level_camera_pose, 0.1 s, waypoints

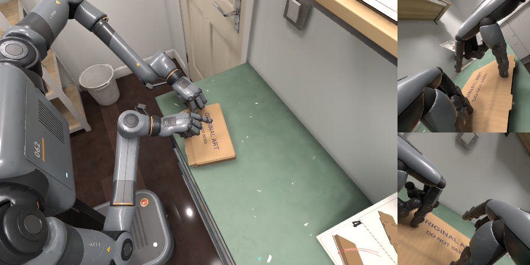R -55 692 456, 53 85 8, 84 -53 10, 58, tips 19 0 125, 29 105 124, 6 44 75, -13 40 67. L -51 714 549, 35 88 -32, -63 47 61, 0, tips 23 -44 81, 23 -45 123, 6 -44 75, -13 -40 67. Base. Camera 756, -5 84 54, 100 6 0
R486673364553585508584447510058t500500500i500500500m500500500r500500500 L487679387535588468437547561000t500500500i500500500m500500500r500500500 B500500500

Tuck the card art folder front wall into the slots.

R489672364549587507587451509065t504492498 L487682388534589470436546561000i499512494r500500501
